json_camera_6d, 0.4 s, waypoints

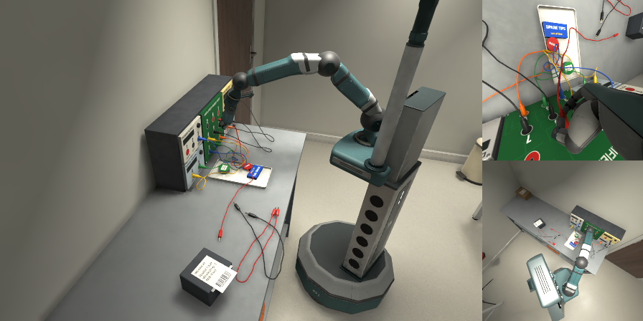R -93 -187 1415, -45 18 88, -12 96 -25, 1, tips 19 35 105, 19 57 107, 7 45 63. Base. Camera 857, 0 -81 -58
{"arm": {"position": [-0.093, -0.187, 1.415], "rotation": [0.885, 0.219, 0.412, -0.119, 0.960, -0.254], "gripper": 0.001, "thumb": [0.019, 0.035, 0.105], "index": [0.019, 0.057, 0.107], "middle": [0.007, 0.045, 0.063]}, "base": [0.000, 0.000, 0.000]}

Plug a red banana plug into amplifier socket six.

{"arm": {"position": [-0.097, -0.187, 1.420], "rotation": [0.925, 0.247, 0.289, -0.163, 0.945, -0.284], "gripper": 0.000, "thumb": [0.020, 0.042, 0.102], "index": [0.021, 0.048, 0.102], "middle": [0.007, 0.045, 0.063]}, "base": [0.000, 0.000, 0.000]}
